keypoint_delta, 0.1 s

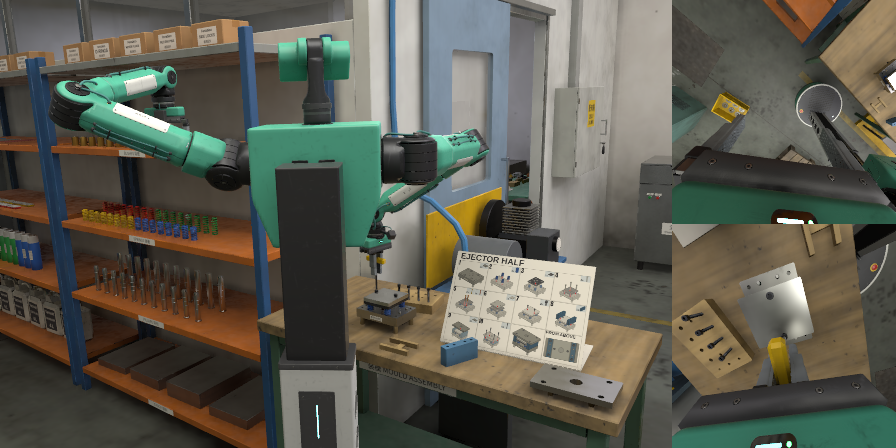R 117 586 1893, 0 100 -1, -74 0 -67, 15. L -525 131 1786, 0 100 0, 100 0 -10, 110. Base. Camera 773, -1 22 98, 100 4 0

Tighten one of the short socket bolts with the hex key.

R500499500489501489511501510 L500500500 B500500500
